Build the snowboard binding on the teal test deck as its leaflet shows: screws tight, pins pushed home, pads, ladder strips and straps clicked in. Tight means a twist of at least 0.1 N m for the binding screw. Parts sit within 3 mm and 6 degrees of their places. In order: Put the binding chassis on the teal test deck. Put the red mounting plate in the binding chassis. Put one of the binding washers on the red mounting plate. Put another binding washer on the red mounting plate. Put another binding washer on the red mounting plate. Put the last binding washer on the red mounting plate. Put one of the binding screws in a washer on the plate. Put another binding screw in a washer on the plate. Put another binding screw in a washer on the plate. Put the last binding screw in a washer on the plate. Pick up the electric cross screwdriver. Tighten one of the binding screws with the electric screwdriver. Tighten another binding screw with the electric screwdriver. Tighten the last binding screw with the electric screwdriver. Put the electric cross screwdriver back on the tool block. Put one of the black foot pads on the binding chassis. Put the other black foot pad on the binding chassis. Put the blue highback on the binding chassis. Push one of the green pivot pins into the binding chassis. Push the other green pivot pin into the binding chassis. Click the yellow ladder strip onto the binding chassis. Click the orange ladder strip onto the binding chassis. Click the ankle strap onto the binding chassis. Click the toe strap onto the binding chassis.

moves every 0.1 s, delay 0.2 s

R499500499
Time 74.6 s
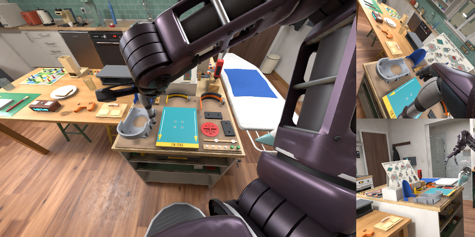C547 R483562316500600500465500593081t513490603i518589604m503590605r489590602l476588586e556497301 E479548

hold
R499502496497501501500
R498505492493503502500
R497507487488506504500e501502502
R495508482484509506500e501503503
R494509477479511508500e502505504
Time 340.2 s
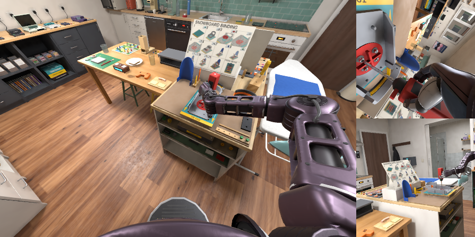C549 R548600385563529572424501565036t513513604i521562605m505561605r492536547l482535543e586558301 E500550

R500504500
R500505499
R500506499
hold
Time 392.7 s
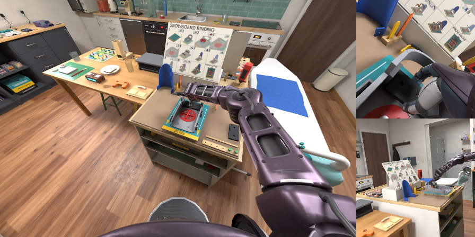C549 R527631389499600501538500592047t512507605i520567606m505567605r492535550l482534545e552562313 E500550

R499515499t503524497i499489498m500490498l500500499
R499517499t502525497m500489499r500501499
hold
Rt502527496i498488498m500488498
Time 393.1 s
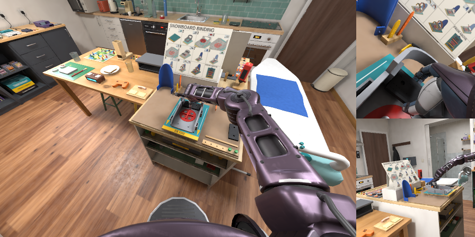C549 R527632389499600501538499592047t512507604i520566605m505566604r492535550l482534545e552563314 E500550

Rt502528495i498487498r500500499
Rt502529495m499487497
Rt503531495i499486498m499486497l500501499
hold
R499516499t503533493i499485497m500485496r500501499
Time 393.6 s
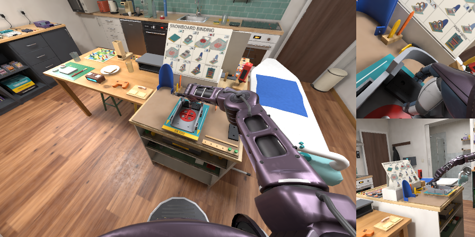C549 R527632390499600501539500592046t512507604i520566605m505566604r492535548l482534544e551564314 E500550

R499511499
R499505499
R499499499
R499494498
R499494498e502491500
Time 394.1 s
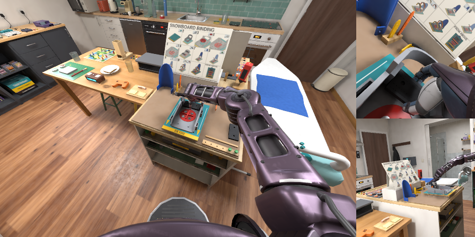C549 R527632389499600500538500592046t512507604i520566605m505566604r492536548l482535543e552563313 E500550

R499495499
hold
hold
hold
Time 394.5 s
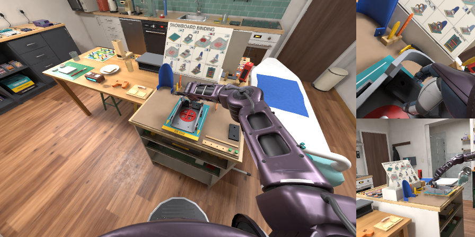C549 R527630388499600500538500592046t512507604i520566605m505566605r492536548l482535543e553560313 E500550

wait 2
Rt504541488i498481496m500481494l500500499
Rt503533493i499485497m500485496
Rt501511499i500495499m500495499l501500500
Rt500499500i500501500m499501500l500500501
Rt500497500i500503500m499503500
Rt500495500i500505500m500505500
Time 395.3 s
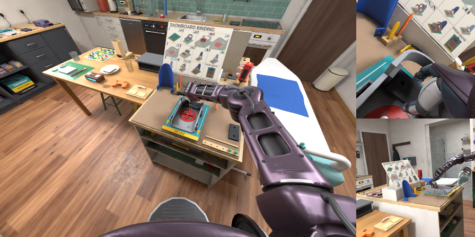C549 R527630388499600500538500592047t512507604i520566605m506566605r492536548l482535543e552560313 E500550

Rt500493500i500511500m500510500r500499503l500500502
Rt501496500i500508500m500508500l501498504
R499499499t501499500m500505500r500498505l500499503
Rt501502500r500500503l501498503
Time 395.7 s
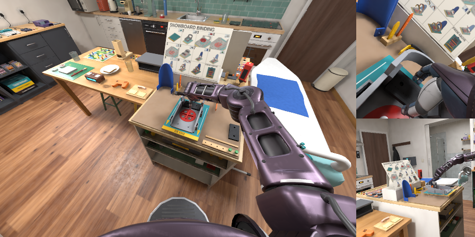C549 R527630388499600500538500592058t512502604i520572605m505572605r492536548l481535544e552560313 E500550

Rt500502500r500500503l501499502
Rr500500502l501499502
hold
Rr500500501l500500501
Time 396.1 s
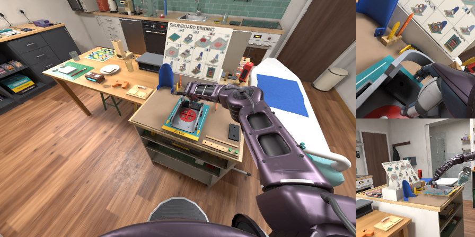C549 R527630388499600500538500592063t513501604i520577605m505577605r492535554l482533549e552560313 E500550

R499499499r500500501l500500501
R499496499
R499493499r500499501
R499492498
R499492499
hold
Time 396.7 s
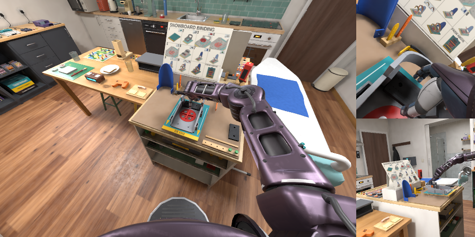C549 R527628388499600500538500592063t513501604i520577605m505577605r492534555l482532550e553559313 E500550

R499498499
hold
Rt500513500i499486500m500488500
hold
Rt500513500i500487500m500488500
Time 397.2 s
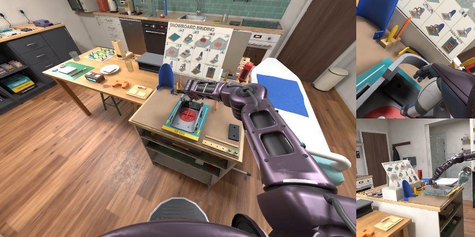C549 R527627388499600500538500592063t513501604i520577605m505577605r492534555l482532550e554558313 E500550

Rt500511500i500495500m500489500
Ri500496500m500495500
Rt500502500i500496500m500495500
Ri500499500m501500500
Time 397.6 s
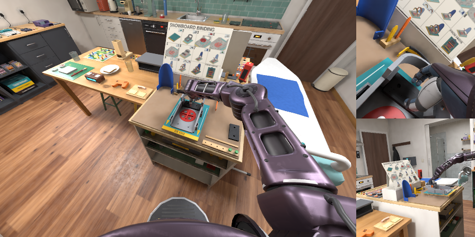C549 R527627388499600500538500592034t513516604i520562605m505563605r492534555l482532550e554558313 E500550

Rt501507499i500497500m500495499r500500499l500500499
Rt500502500i500499500m500499500r499500500l500501500
Rt501509498i500495499m500495499r500500499l500500499
Rt500499500i500501500m500501500r500500501l500500501
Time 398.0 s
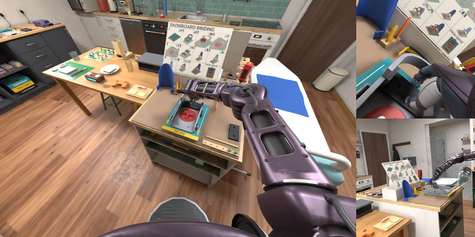C549 R527627388499600500538500592027t513519604i520559605m506559605r492534555l482532550e554558313 E500550

Ri500500501m500501501
Rt499496501m500502501
hold
hold
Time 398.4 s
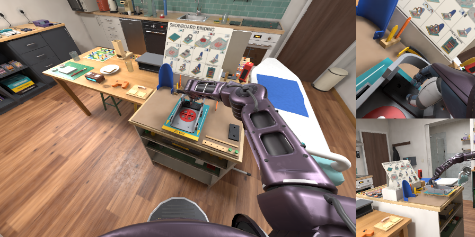C549 R527627388499600500538500592024t513521604i520558606m505557605r492534556l482533550e554558313 E500550

hold
R499502499
R499505499
R499507499
R499507499
R499508499
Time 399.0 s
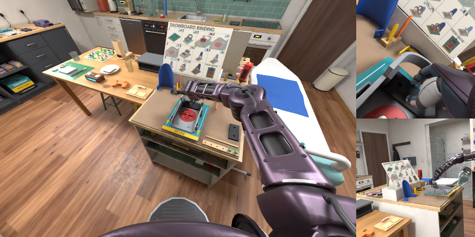C549 R527629388499600500538500592024t513521604i520557606m505557605r492534556l482533550e553559313 E500550

R499512499
R499516499499500500500i500501499
R499520499
R499520499
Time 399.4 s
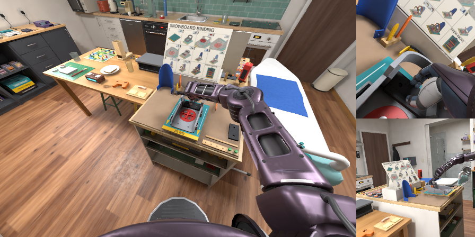C549 R527629389499600501539499592024t512521604i520557606m505557605r492534556l482533550e552560314 E500550

hold
Rt501505500i500497500m500496500r500500499l500500499
Rt501512497i499494499m500493498r500500497l501500498
Rt502519495i499491498m500490497
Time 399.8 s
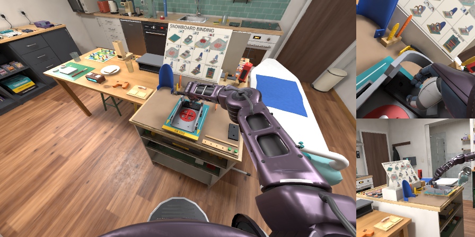C549 R527630390499600501539499592024t512522603i520558605m505558605r492534556l482533550e552561315 E500550

Rt502518495l501500498
R501518500t502514497i500492499m500497500r500500498l501500498
R499510497t499486504i501504502m500508503r500500502l500500501
R499502495t499483505i501507504m500510504r500500502l500500502
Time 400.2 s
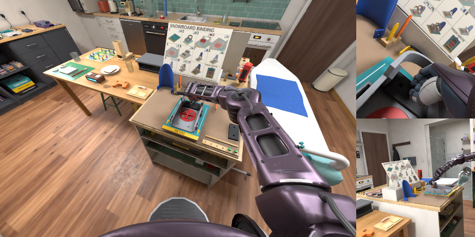C549 R527630390499600502539498592001t514537600i519553602m505549602r492534553l483533548e552562314 E500550

R499498496i501508503m500510503
R499499498t499489502m500508502r500500501l500500501
R499500499t500493501i500505501
Rt500497501
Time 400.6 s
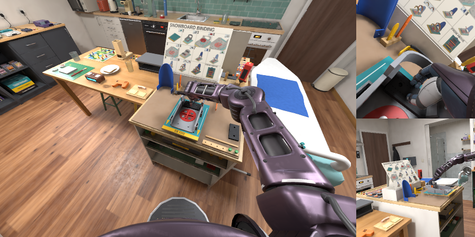C549 R527629388499600501539500592022t513523604i520558606m505558605r492534555l483533549e553560313 E500550

R499499499
Rt500502500m500501501
Ri501500500m500499500
Ri500498500m500497500
R499500499i500497499
R499502499t500488500i499509499m500510499
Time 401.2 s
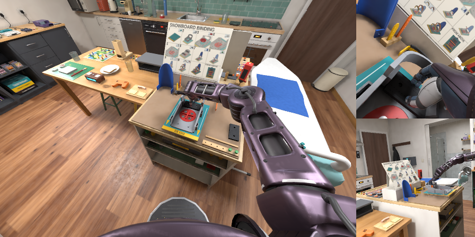C549 R527629388499600500539500592027t513520605i520560606m505560606r492533555l482533550e553560313 E500550

R499504499501500500500t500481500i500518500m500522499
R499505498t500480500i500517500m500524498
Rt500481499m500513499
Rt500506499i500499499m500496500
R499500500t500498500m500494501
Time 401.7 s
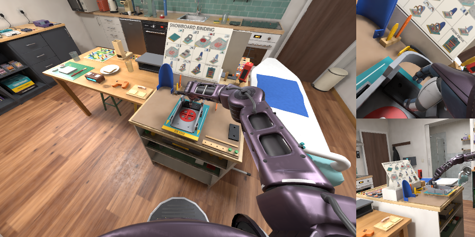C549 R527630388499600501539500592055t513509605i520574606m505577605r492533555l482533550e553561313 E500550

Rt500499500i500496500m500494501
Ri500495500m500495500
Ri500495500m500495500
Ri500495500m500495500
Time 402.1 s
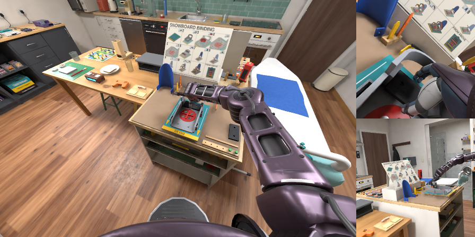C549 R527631388499600501539500592058t513503605i520573605m505575605r492533555l482533550e553561313 E500550

Ri500495500m500495500
Ri500495500m500495500
Ri500501500m500495500
Rt500502500i500499500m500499500
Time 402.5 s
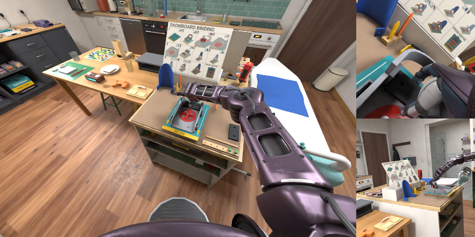C549 R527631388499600501539500592055t512501604i520568605m505569605r492533555l482533550e553561313 E500550

Rt500507500i499497499m500498499r500500499l500500499
Rt500512501i499494500m500496499r500500497l500500498
Rm500495499
Rt501509500i500493500m500493499l501500498
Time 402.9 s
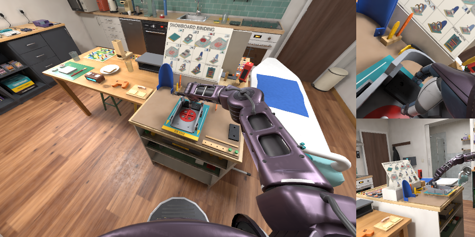C549 R527631388499600501539499592050t513504605i520567605m505567605r492533555l482533549e553561312 E500550

Ri500492499r500500498l501501498
Rr500500498
Rr500500498l500500498
Ri499493499r500500498l500500498
hold
Rt501517499i499490499m500491498r499501498l500501499
Rt502528496i499485497m499486496l500501499
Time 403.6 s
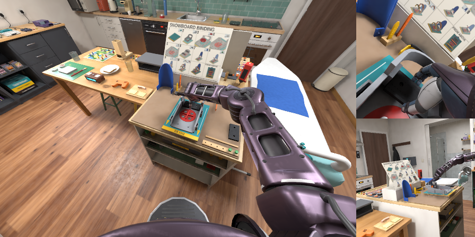C549 R527631388499600501539499592048t513506605i520566605m505566605r492533550l482533545e553561312 E500550

Rt502530495i499484497m499485496
Rt502530494i498482496m499483495r500501499l500501499
R499499498m500484495
R499499498t501522496i499486497m500487496r500501499
R499500498t501515497i499491498m500490497r500501500
